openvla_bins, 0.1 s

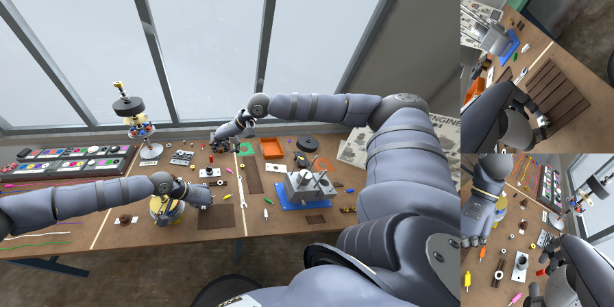R -19 -6 595, 0 71 71, -98 -13 12, 20, tips 17 22 106, 17 72 108, 6 43 74, -10 40 66, -21 39 60. L -106 213 616, 0 57 82, -100 2 -2, 5, tips 15 -32 124, 16 -59 125, 6 -44 72, -10 -40 64, -21 -39 58. Base. Head -24 45. Camera 1389, 0 -71 -71

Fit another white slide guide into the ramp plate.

129 127 128 128 128 128 55 128 128 128 128 128 128 128 128 128 128 128 128 128 128 128 128 126 126 128 128 128 0 128 127 128 128 129 128 128 128 127 128 128 127 128 127 127 128 128 128 128 128
